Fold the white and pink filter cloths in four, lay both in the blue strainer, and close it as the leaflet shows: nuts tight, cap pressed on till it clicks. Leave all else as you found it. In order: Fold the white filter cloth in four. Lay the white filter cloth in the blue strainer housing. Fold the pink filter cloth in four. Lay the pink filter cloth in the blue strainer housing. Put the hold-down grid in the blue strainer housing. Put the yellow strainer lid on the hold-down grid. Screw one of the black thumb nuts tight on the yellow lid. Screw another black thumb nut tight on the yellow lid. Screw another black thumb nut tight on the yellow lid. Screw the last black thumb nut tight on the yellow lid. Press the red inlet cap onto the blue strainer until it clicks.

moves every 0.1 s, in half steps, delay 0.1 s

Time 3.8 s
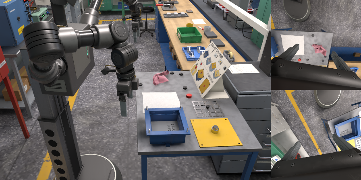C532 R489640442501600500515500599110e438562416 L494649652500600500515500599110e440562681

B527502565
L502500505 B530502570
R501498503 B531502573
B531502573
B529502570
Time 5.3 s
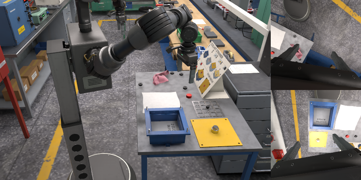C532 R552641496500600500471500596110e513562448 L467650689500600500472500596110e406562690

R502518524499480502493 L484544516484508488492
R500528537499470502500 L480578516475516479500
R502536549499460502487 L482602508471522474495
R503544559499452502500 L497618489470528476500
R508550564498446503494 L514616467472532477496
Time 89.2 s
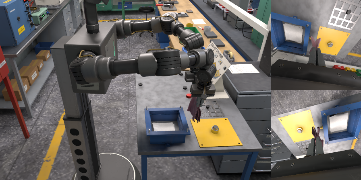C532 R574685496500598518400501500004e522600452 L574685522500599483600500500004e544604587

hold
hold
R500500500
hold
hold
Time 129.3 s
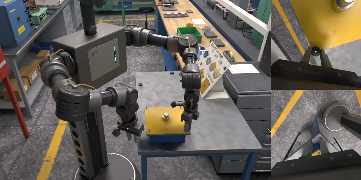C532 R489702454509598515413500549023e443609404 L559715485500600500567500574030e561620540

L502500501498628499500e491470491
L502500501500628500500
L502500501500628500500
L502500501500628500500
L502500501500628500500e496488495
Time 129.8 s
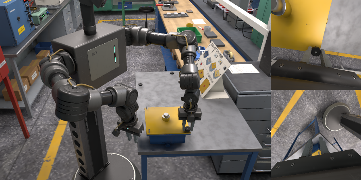C532 R488702454509598515413500549023e443609404 L559715485500600500596500473030e560613538

L502500501500628500500
L500500500500628500500e500500500
L500500500500628500500e502504501
L500500500500628500500e500500500
L500500500500628500500e500500500
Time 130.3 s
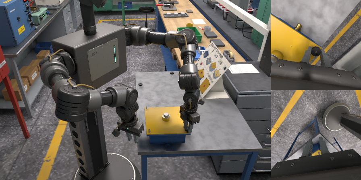C532 R489702454509598515413500549023e443609404 L559715485500600500517500402030e559612537

L500500500500628500500e500502500
L500500500500628500500e500500500
L500500500500628500500e497500496
L500500500500628500500e497502496
L500500500500628500500e500500500
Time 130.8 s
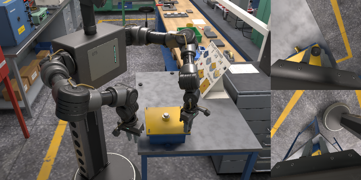C532 R489702454509598515413500549023e443609404 L559715485500600500419500442030e559612537

L500500500500628500500e497500496
L500500500500630500500e500500500
L500500500500628500500e500500500
L500500500500628500500e496496495
L499500502500628500500e500500500
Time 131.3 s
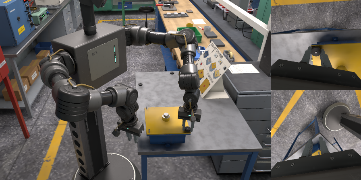C532 R488702454509598515413500549023e443609404 L559715485500600500412500548030e559612537

L499500502500630500500
L499500502500628500500
L499500502500618500500
L499500502500578500500
hold
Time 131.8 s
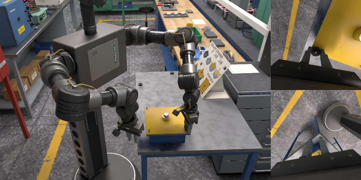C532 R488702454509598515413500549023e442609404 L559715485500600500500500600030e557608535

L500500500500506500500
hold
hold
L500500500500450500510
L500500500500400500500
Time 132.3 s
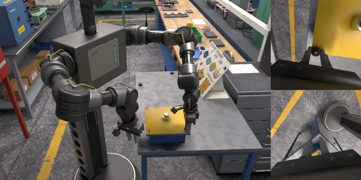C532 R488702454509598515413500549023e443609404 L559715485500600500504500600030e557608535

L502500501500376500500
L502500501500372500500
L502500501500372500500
L500500500500372500500
L500500500500372500500
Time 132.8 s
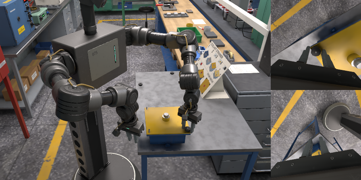C532 R489702454509598515413500549023e442609404 L559715485500600500414500550040e561617539

L497500501500372500500
L500500500501374498500
L500500500500372500500e503514502
L500500500500372500500
L500500500500372500500e500498500
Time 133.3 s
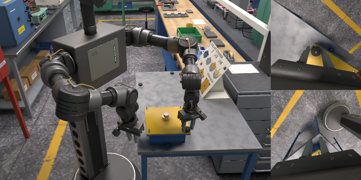C532 R489702454509598515413500549023e443609404 L560715485500600500417500444040e562622541

L497502501502372501500
L498498499500372500500e501498498
L500500500500372500500e501494498
L499500502501372498500e500496496
L500498500500372500500e501496498
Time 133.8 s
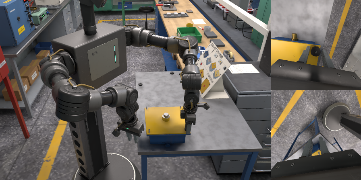C532 R489702454509598515413500549023e442609404 L559716485500600500515500401040e562622541

L500500500500372500500e500500500
L500498500500372500500e499498502
L499500502500372500500e501498498
L500498500500372500500e503500499
L500500500500370500495e500500500
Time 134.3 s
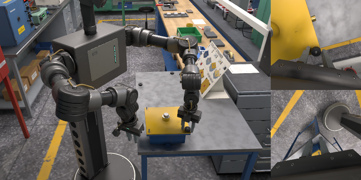C532 R489702454509598515413500549023e443609404 L559715485500600500596500471040e562622541

L497502501500372500500e500504500
L501496498500388500460e501496498
L500502500500470500500
L500502500500564500490
L500502500500618500500e493474492
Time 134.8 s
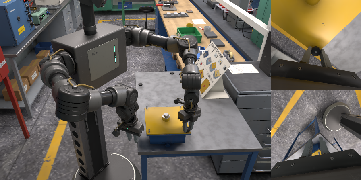C532 R488702454509598515413500549023e442609404 L559715485500600500592500538030e562621540

L500502500500628500500
L500502500500628500500e489464487
L500502500500628500500
L500502500500630500500
L500502500500628500500e493488492
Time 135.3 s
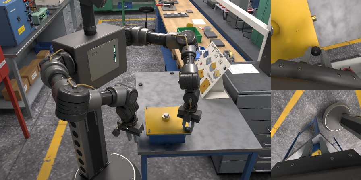C532 R488702454509598515413500549023e442609404 L559715485500600500575500434030e559613537

L500502500500628500500e497498496
L500502500500628500500e502506501
L500502500500628500500e500502500
L500502500500628500500e500500500
L500502500500628500500e502506501
